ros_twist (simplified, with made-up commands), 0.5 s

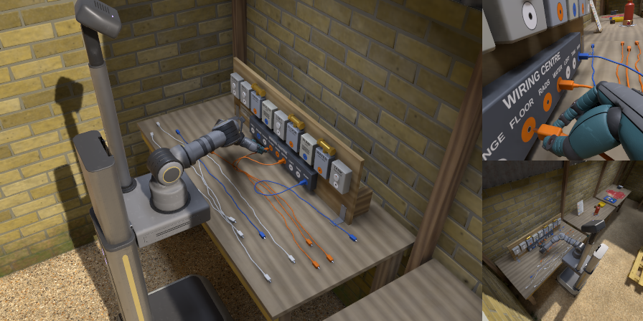R 574 179 61, 78 -1 -63, -1 -100 0, 3, tips 14 28 105, 14 49 105, 5 38 52. Base. Camera -296 -1196 1318, 37 68 -63, 87 -49 -1

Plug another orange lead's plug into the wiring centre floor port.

twist: {linear: {x: 0.016, y: 0.001, z: 0.000}, angular: {x: 0.00, y: 0.00, z: 0.02}}
gripper: {position: 0.000}
thumb: {thumb_x: 0.000, thumb_y: 0.000, thumb_z: 0.000}
index: {index_x: 0.000, index_y: 0.000, index_z: 0.000}
middle: {middle_x: 0.000, middle_y: 0.000, middle_z: 0.000}
cmd_vel: {linear: {x: 0.000, y: 0.000}, angular: {z: 0.000}}
